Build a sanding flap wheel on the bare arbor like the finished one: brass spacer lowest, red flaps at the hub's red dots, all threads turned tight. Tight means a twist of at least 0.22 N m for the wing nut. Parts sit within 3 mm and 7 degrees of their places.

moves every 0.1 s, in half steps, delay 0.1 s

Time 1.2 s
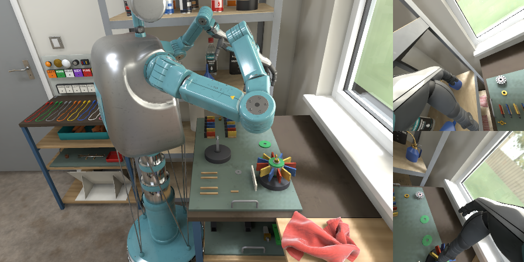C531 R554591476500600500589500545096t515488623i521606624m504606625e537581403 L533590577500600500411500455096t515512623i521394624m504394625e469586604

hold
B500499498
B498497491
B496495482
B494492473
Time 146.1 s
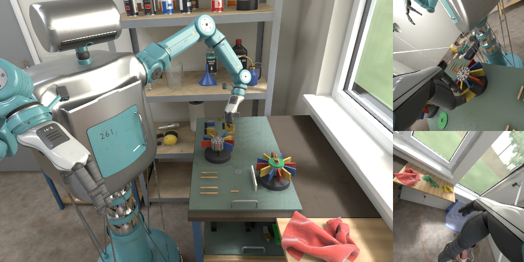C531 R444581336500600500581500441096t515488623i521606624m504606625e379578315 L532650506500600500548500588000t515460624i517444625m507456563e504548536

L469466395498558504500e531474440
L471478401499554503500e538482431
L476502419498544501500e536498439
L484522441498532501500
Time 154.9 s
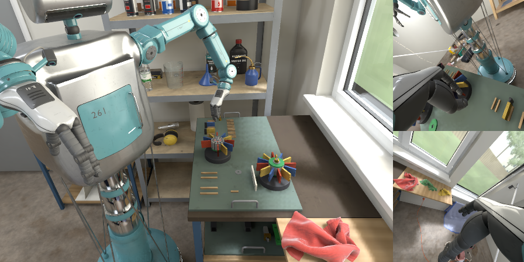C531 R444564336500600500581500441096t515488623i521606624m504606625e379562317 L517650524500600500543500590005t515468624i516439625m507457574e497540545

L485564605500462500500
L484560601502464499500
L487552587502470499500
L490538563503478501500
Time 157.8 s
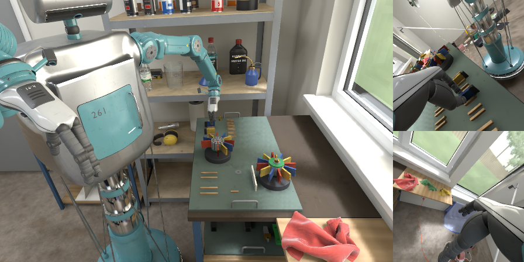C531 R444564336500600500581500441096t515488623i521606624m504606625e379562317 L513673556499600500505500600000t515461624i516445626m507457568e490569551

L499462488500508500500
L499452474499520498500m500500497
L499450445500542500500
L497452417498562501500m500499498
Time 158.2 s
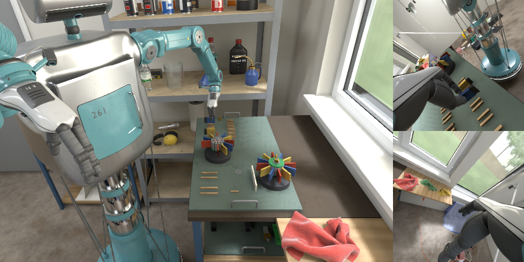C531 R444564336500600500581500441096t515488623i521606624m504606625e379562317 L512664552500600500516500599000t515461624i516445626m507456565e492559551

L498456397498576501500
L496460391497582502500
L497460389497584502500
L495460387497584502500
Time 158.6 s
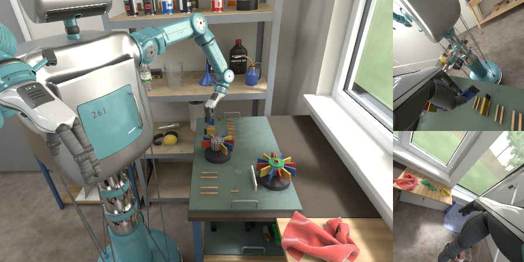C531 R444564336500600500581500441096t515488623i521606624m504606625e379562317 L511655530499600499567502575000t515461624i516445626m507455564e496547548

L495462387498584501500
L493464391498584501500
L498466402498578501500e483634507
L503470413500570500500
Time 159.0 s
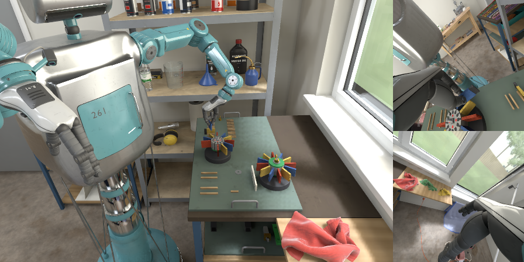C531 R444564336500600500581500441096t515488623i521606624m504606625e379562317 L509647506496600499598504521000t515461624i516445626m507455564e497554547

L503478408501570497500
L498488402500572500500e535614416
L498502409500566500500e547570410
L500522432500552500500e540538424
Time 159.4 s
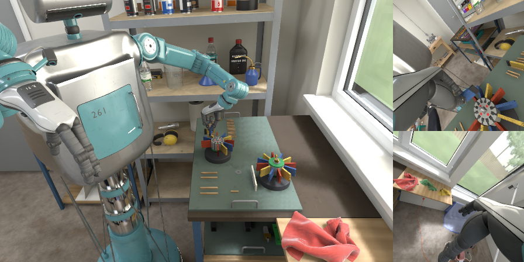C531 R444564336500600500581500441096t515488623i521606624m504606625e379562317 L508643486497600500595503470000t515461624i516445626m507455564e498584537

L499534460500532500500e525518449
L499536481500516500500e515504473
L500528493e509496489
L499514498e507494495
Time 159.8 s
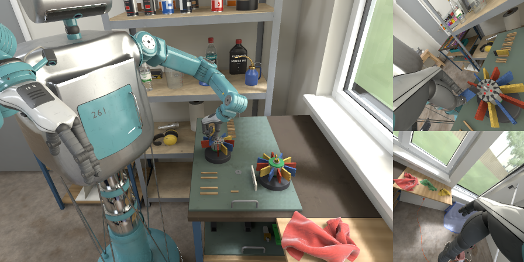C531 R444564336500600500581500441096t515488623i521606624m504606625e379562317 L508650478497600502586503450000t515461624i516445626m507455564e504589525

L500504500e504492499
L498500501500500500500e506490501
L500500500
hold
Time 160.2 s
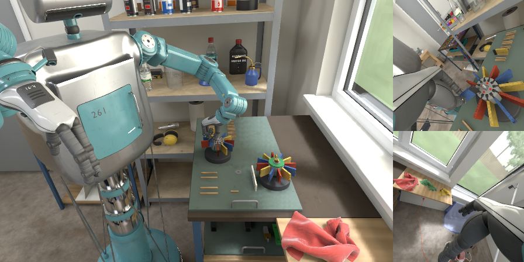C531 R444564336500600500581500441096t515488623i521606624m504606625e379562317 L508651478497600501586503450000t515461624i516445626m507455564e505588525

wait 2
L500502500
L500504500499498498500e504492502
L497506499e504488502
L497504499e504490502
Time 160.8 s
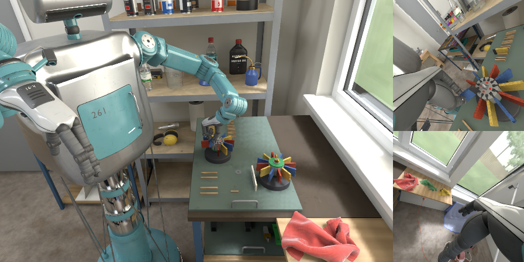C531 R444564336500600500581500441096t515488623i521606624m504606625e379562317 L508651478498600501587503450000t515461624i516445626m507455564e506587525

L498504501
L500504500
L502502499
L502502496
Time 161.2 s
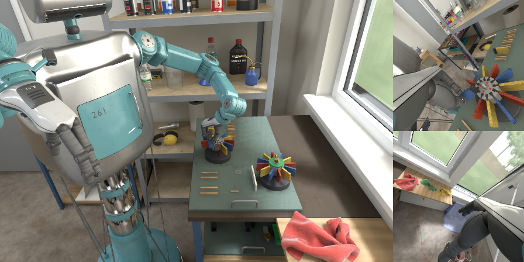C531 R444564336500600500581500441096t515488623i521606624m504606625e379562317 L508652478498600501587502451000t515461624i516445626m507455564e506586525

hold
L503500498
L501502502
hold
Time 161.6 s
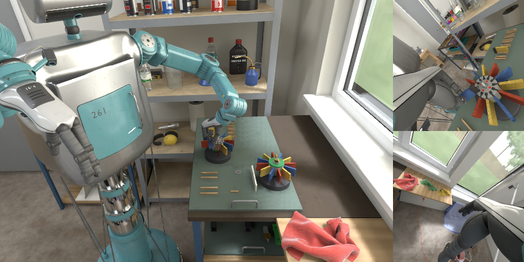C531 R444564336500600500581500441096t515488623i521606624m504606625e379562317 L508652478498600501587502451000t515461624i516445626m507455564e507586524

L498504501
L498504501
hold
hold
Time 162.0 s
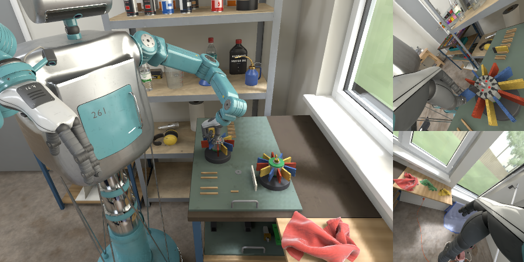C531 R444564336500600500581500441096t515488623i521606624m504606625e379562317 L508653478498600501587502451000t515461624i516445626m507455564e506587524

hold
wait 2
L501510502
L501520502498502501500
L500526500
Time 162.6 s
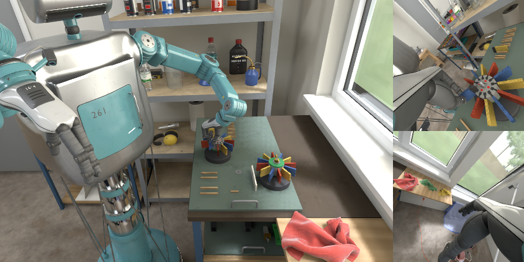C531 R444564336500600500581500441096t515488623i521606624m504606625e379562317 L508655478498600501587502450000t515461624i516445626m507455564e506587524

L500528500
L500526500498500501500
L500520500t501493497i501508497m500500499
L500510500t500497499i500503499
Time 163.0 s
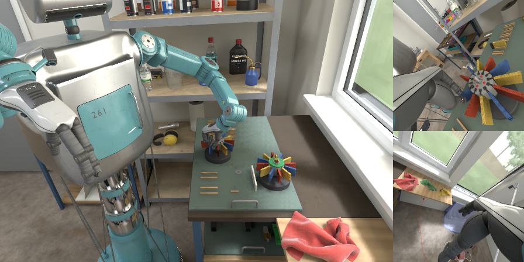C531 R444564336500600500581500441096t515488623i521606624m504606625e379562317 L508660478497600500586503450000t515461624i516445626m507455564e506589523

Lt500501500i500499500m500500501
Lt500501500i500499500m500500501
Lt500502500i500498500
L500500500t500502500i500498500
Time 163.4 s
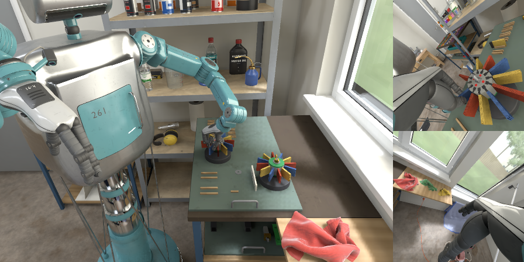C531 R444564336500600500581500441096t515488623i521606624m504606625e379562317 L508661478497600500586503450000t515463624i516443626m507455564e505590523

Lt500505500i499495500m500500501
Lm500501505
Lm500500504
Lm499499504
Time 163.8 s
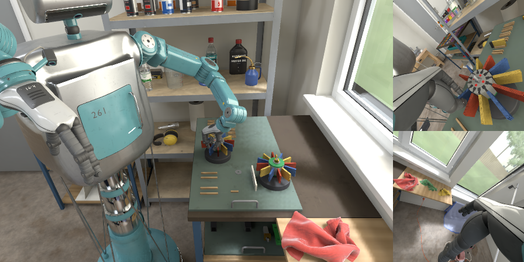C531 R444564336500600500581500441096t515488623i521606624m504606625e379562317 L508661478497600500586502450005t515467624i515439626m507456567e505590523

Lm499499504
L500494500m500500502
L500486500m500500502
L500476500m500500502
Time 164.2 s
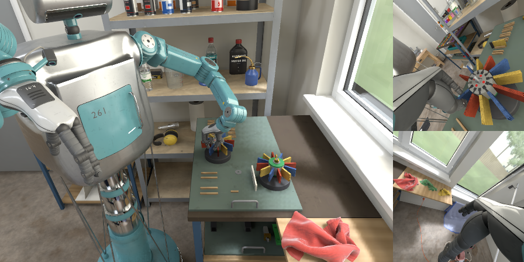C531 R444564336500600500581500441096t515488623i521606624m504606625e379562317 L508660478497600500586502450006t515468624i515438626m506455571e506589523

L500468500
L501456509501492502500
L501448519501480502500m500501501
L501458540502462499500
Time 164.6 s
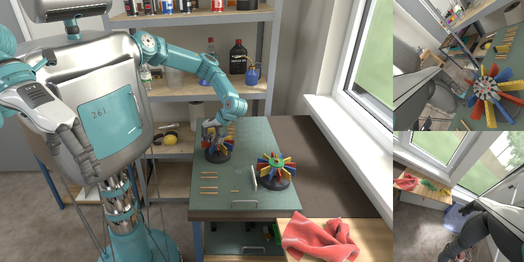C531 R444564336500600500581500441096t515488623i521606624m504606625e379562317 L508652479497600500589503454006t515468624i515438626m506455573e506586525

L500478560500444500500m500501501
L501500579500426500500
L503518590500414500500
L504530594500408500500
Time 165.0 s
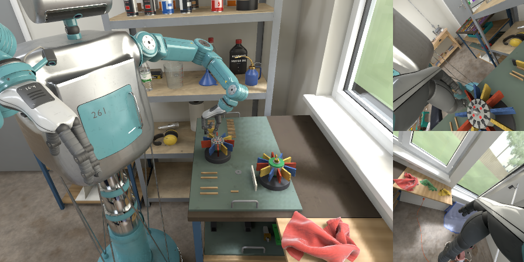C531 R444564336500600500581500441096t515488623i521606624m504606625e379562317 L509649493497600499600503498006t515468624i515438626m506456574e501573539

L504536594502406499500
L505540596502406499500
L505540596502408499500
L505540596502408499500
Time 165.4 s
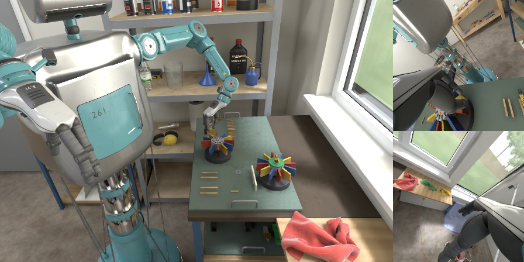C531 R444564336500600500581500441096t515488623i521606624m504606625e379562317 L510657514498600499578502563006t515468624i515438626m506456574e495556549

L505538593502408499500
L504534584502416499500
L504530573502428499500
L502528549502450499500
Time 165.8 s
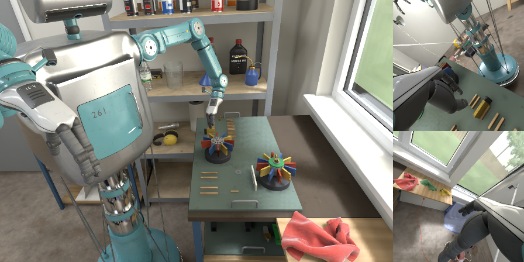C531 R444564336500600500581500441096t515488623i521606624m504606625e379562317 L511665533499600500525500597006t515468624i515438626m506456574e492553551

L503526529500470500500
L502516511500486500500
L501506502
hold
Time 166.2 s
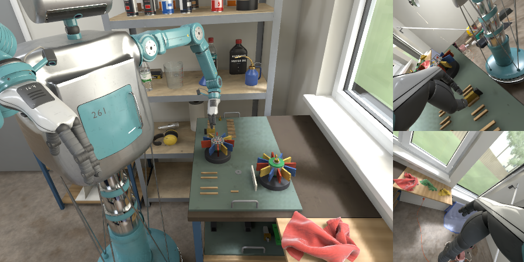C531 R444564336500600500581500441096t515488623i521606624m504606625e379562317 L512669539499600500505500600006t515468624i515438626m506456574e492556551

hold
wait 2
L499510498499498498500
L499520498
L499526498
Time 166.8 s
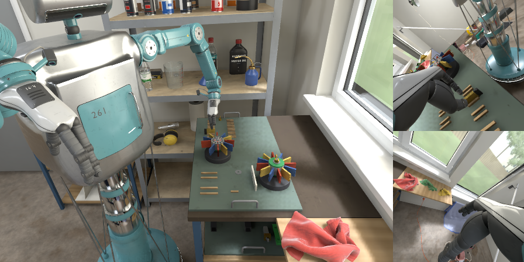C531 R444564336500600500581500441096t515488623i521606624m504606625e379562317 L512670539500600500504500600006t515468624i515438626m506456574e492557551

L500524500t500498500i500504500
L500514500t500496500i501506500
Lt500496500i501507499
L500500500t500496500i501507499
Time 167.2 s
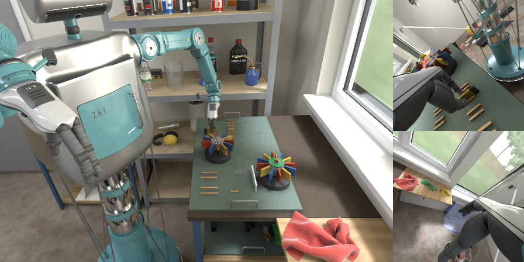C531 R444564336500600500581500441096t515488623i521606624m504606625e379562317 L511674539500600500504500600002t515466624i516441626m506456574e492562551

Lt500496500
Lt501500500i500501500
Lt501496498i501504498m500500499
Lt501492497i501508497m500500497
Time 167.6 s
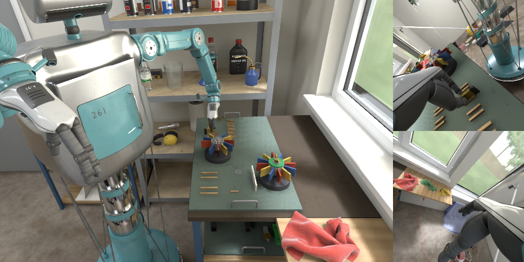C531 R444564336500600500581500441096t515488623i521606624m504606625e379562317 L511674539500600500504500600000t515464625i516445626m506456574e492562551

Lt501490497i502509497
L500496500m500500497
L500490500m500500497
L500482500i501509496m500500497
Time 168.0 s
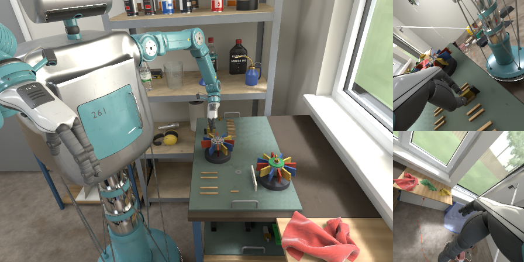C531 R444564336500600500581500441096t515488623i521606624m504606625e379562317 L511674539500600500504500600000t516463624i517446625m506456571e492561551

L500474500500502500500m500500497
L501458497500506500500
L498442489498514501500i501509497m500500497
L496430473498534501500
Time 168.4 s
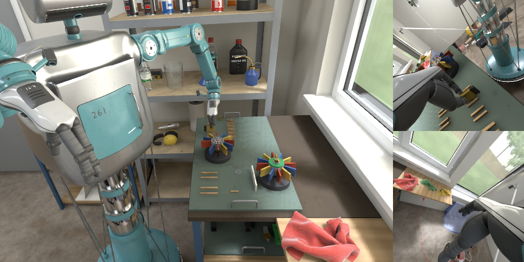C531 R444564336500600500581500441096t515488623i521606624m504606625e379562317 L512668539500600500506500600000t515463624i517446625m506456567e492555551

L495430457498556501500m500500497
L493442444498574501500e499464496
L490458436498584501500
L491474434498588501500m500499498
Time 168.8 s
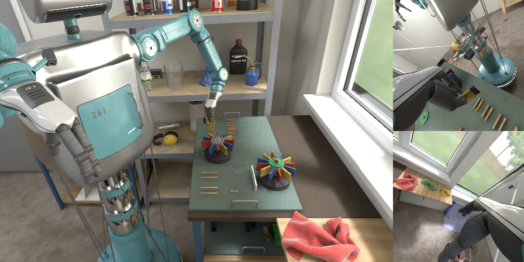C531 R444564336500600500581500441096t515488623i521606624m504606625e379562317 L510654530500600499543501590000t515463624i516447625m506456564e492544550

L489484435500590500500
L491490434500592500500
L491494434501592502500
L491496434500590500500
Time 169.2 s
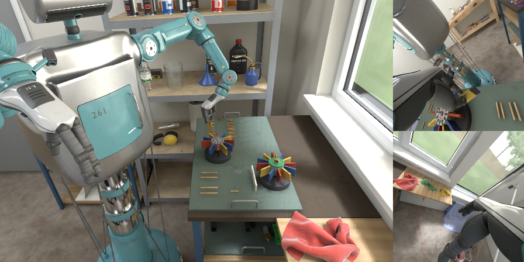C531 R444564336500600500581500441096t515488623i521606624m504606625e379562317 L508650515499600499590502544000t515463624i516447625m506455562e494549549

L492496435500588500500
L492494435500590500500
L494494434500590500500e522600451
L494494434502588499500e526588439
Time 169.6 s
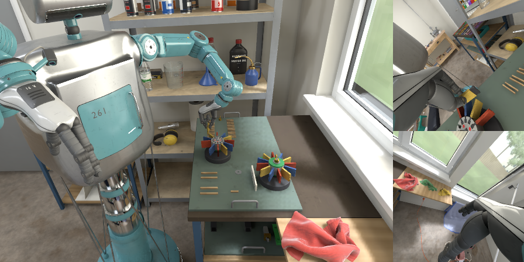C531 R444564336500600500581500441096t515488623i521606624m504606625e379562317 L505648501498600500598502479000t515463624i516447625m506455562e497569545

L492496435503584501500e531568433
L492500445503574501500e534540436
L494504456502560499500e533516446
L495512472500540500500e523508463
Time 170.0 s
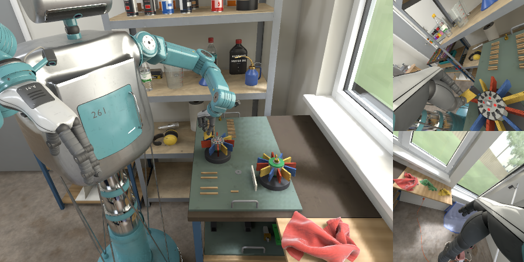C531 R444564336500600500581500441096t515488623i521606624m504606625e379562317 L504648488498600502567502426000t515463624i516447625m506455562e503584531

L497518485500522500500e511508478
L498514494e507502488
L499506498500502500500e505496494
L500502500e505492497
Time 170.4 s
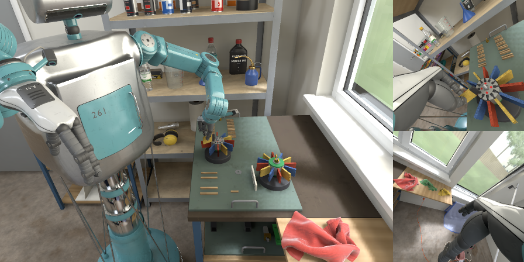C531 R444564336500600500581500441096t515488623i521606624m504606625e379562317 L503650483499600502550503414000t515463624i516447625m506455562e507585525

Le504492499
L500500500
hold
hold
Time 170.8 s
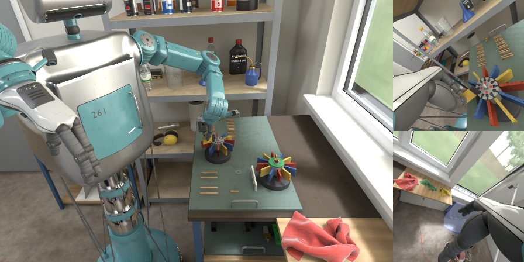C531 R444564336500600500581500441096t515488623i521606624m504606625e379562317 L503651483499600502550503414000t515463624i516447625m506455562e507584525

L498502501
L498504504502498499500e503494501
L498506504e504490499
L498506504e503492501
hold
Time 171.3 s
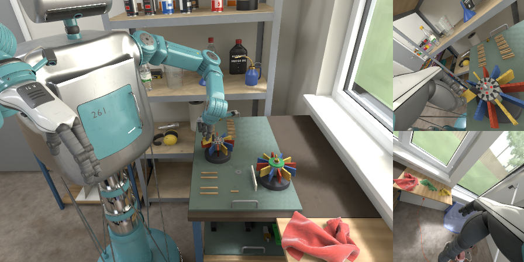C531 R444564336500600500581500441096t515488623i521606624m504606625e379562317 L502652484500600503551503414000t515463624i516447625m506455562e508583525

L500502500
L501502497
L501502497
L501502497
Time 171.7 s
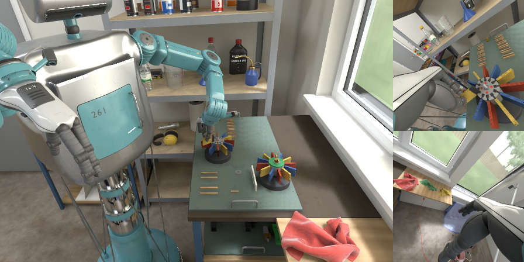C531 R444564336500600500581500441096t515488623i521606624m504606625e378562317 L502652484500600503551503414000t515463624i516447625m506455562e508583525

L502502496
L502502499
L499502503
hold
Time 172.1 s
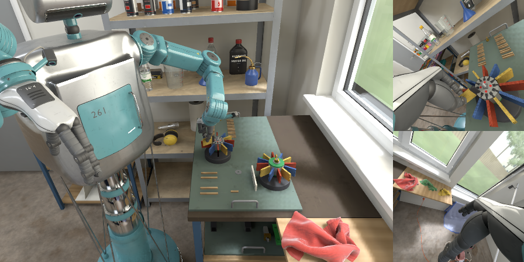C531 R444564336500600500581500441096t515488623i521606624m504606625e378562317 L503653484500600503551503414000t515463624i516447625m506455562e508583524

L498502501
L500504500
hold
hold
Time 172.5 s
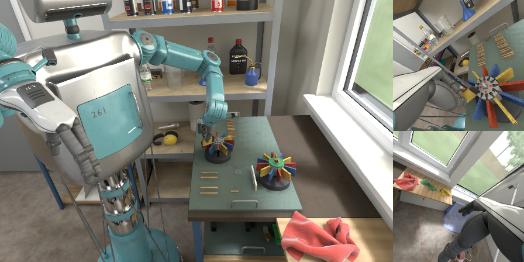C531 R444564336500600500581500441096t515488623i521606624m504606625e378562317 L502653484500600503551503414000t515463624i516447625m506455562e508583524

hold
hold
L500510500498500501500
L500520500
L501524502499500503500
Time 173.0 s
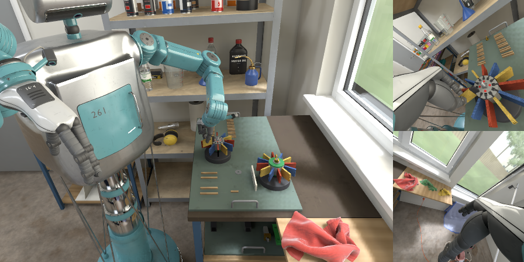C531 R444564336500600500581500441096t515488623i521606624m504606625e379562317 L502655484499600503551503414000t515463624i516447625m506455562e508583524

L501526502499500503500
L500524500498500501500
L500520500t500493498i501507497
L500512500t500498499i500502499
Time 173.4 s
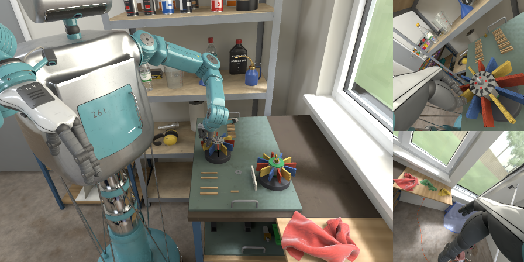C531 R444564336500600500581500441096t515488623i521606624m504606625e379562317 L503660484498600502551503414000t515463624i516447625m506455562e507586523

Lt500501500i500499500
Lt500501500i500499500
Lt501502500i500498500
Lt501502500i500498500
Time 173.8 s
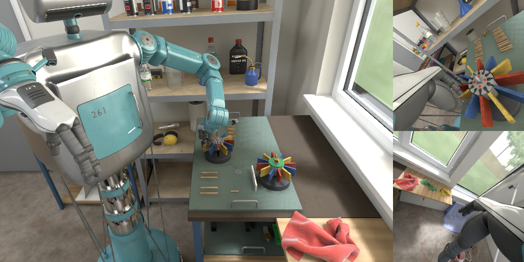C531 R444564336500600500581500441096t515488623i521606624m504606625e379562317 L503661484498600502551503414000t515464624i516445625m506455562e507586523

Lt500504500i499496500
Lt500503500i499495500m500501503
Lt500501500m500501504
Li500497500m500501508
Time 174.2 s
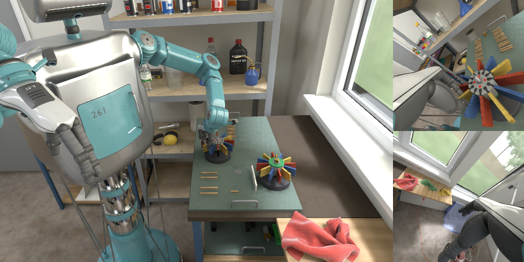C531 R444564336500600500581500441096t515488623i521606624m504606625e378562317 L503661484498600502551503414005t515468624i516441625m507456564e507586523

L500498500m500500505
L500492500m500500503
L500486500t500501500m500500502
L500478500m500500502
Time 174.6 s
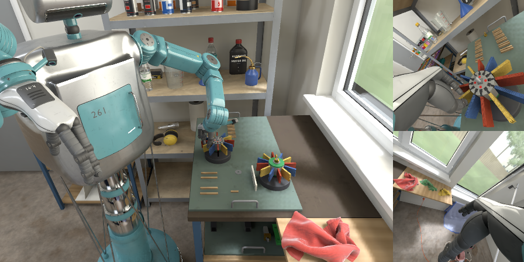C531 R444564336500600500581500441096t515488623i521606624m504606625e378562317 L503660484498600502551503414005t515468624i516438625m507456570e507586523

L500470500m500500502
L500462500499500498500m500500502
L500456500m500500502
L500462500497500499500m500500502
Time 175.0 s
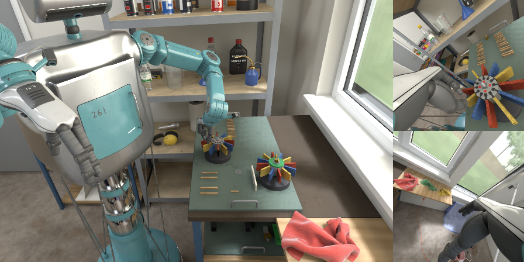C531 R444564336500600500581500441096t515488623i521606624m504606625e378562317 L503653484499600501551502414006t515468624i516438625m507457572e508583525

L500472500497500499500
L500484500499500498500
hold
hold
